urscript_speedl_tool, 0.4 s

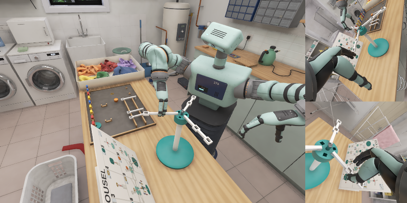R 43 369 435, -3 100 0, 3 0 -100, 36, tips 13 15 104, 18 63 105, 3 63 105. L 332 339 284, 0 100 -1, 97 0 -22, 81, tips 13 10 103, 18 -89 104, 3 -90 105. Base. Camera 647, 1 60 80, 100 -2 0

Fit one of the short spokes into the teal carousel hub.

speedl(in_tool([-0.067, -0.213, -0.044, 0.00, 0.02, -0.21]), a=5) # right
rq_move(141) # right
set_thumb([0.000, 0.000, 0.000]) # right
set_index([0.000, 0.000, 0.000]) # right
set_middle([0.000, 0.000, 0.000]) # right
speedl(in_tool([0.001, 0.000, -0.001, 0.00, 0.00, 0.00]), a=5) # left
rq_move(0) # left
set_thumb([0.000, 0.000, 0.000]) # left
set_index([0.000, 0.000, 0.000]) # left
set_middle([0.000, 0.000, 0.000]) # left
set_base([0.000, 0.000, 0.000])
